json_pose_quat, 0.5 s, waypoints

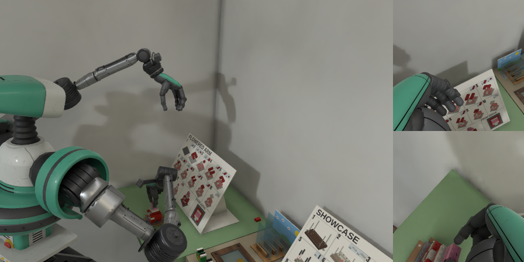R 434 -150 89, 1 3 -100, 48 88 3, 14, tips 15 27 124, 15 67 126, 7 45 63, -10 43 56, -22 42 50. L 510 -197 499, -27 -22 -94, -82 57 10, 45, tips 15 -17 124, 21 -77 125, 4 -77 125, -13 -77 122, -28 -80 109. Base. Camera -427 -862 878, 79 47 -38, 52 -85 3
{"right": {"position": [0.434, -0.150, 0.089], "rotation": [0.001, 0.248, 0.969, 0.015], "gripper": 0.014, "thumb": [0.015, 0.027, 0.124], "index": [0.015, 0.067, 0.126], "middle": [0.007, 0.045, 0.063], "ring": [-0.010, 0.043, 0.056], "little": [-0.022, 0.042, 0.050]}, "left": {"position": [0.510, -0.197, 0.499], "rotation": [0.176, 0.464, -0.867, 0.034], "gripper": 0.045, "thumb": [0.015, -0.017, 0.124], "index": [0.021, -0.077, 0.125], "middle": [0.004, -0.077, 0.125], "ring": [-0.013, -0.077, 0.122], "little": [-0.028, -0.080, 0.109]}, "base": [0.000, 0.000, 0.000]}

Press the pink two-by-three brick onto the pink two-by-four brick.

{"right": {"position": [0.446, -0.132, 0.115], "rotation": [0.012, 0.247, 0.967, 0.058], "gripper": 0.020, "thumb": [0.015, 0.023, 0.124], "index": [0.015, 0.071, 0.125], "middle": [0.007, 0.044, 0.073], "ring": [-0.010, 0.042, 0.063], "little": [-0.021, 0.040, 0.056]}, "left": {"position": [0.509, -0.197, 0.500], "index": [0.021, -0.078, 0.125], "little": [-0.028, -0.079, 0.109]}}
